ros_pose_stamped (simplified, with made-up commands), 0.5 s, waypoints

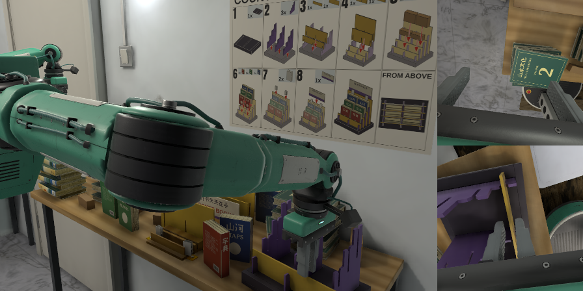R 431 -636 878, 0 1 -100, -100 8 0, 15. L 442 490 1096, 1 0 -100, 0 -100 0, 110. Base. Camera -147 -945 1283, 70 67 -24, 69 -73 -1
right_pose: {position: {x: 0.4311, y: -0.6356, z: 0.8781}, orientation: {x: -0.679, y: 0.734, z: 0.004, w: 0.004}}
right_gripper: {position: 0.0153}
left_pose: {position: {x: 0.4421, y: 0.4900, z: 1.0963}, orientation: {x: 1.000, y: 0.000, z: 0.005, w: 0.000}}
left_gripper: {position: 0.1100}
base: {forward: 0.0000, left: 0.0000, turn_left: 0.000}

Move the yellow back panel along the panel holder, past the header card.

right_pose: {position: {x: 0.4492, y: -0.6028, z: 0.9705}, orientation: {x: -0.682, y: 0.731, z: 0.003, w: 0.005}}
right_gripper: {position: 0.0203}
left_pose: {position: {x: 0.4420, y: 0.4900, z: 1.0963}, orientation: {x: 1.000, y: 0.000, z: 0.005, w: 0.000}}
base: {forward: 0.0001, left: -0.0001, turn_left: 0.000}
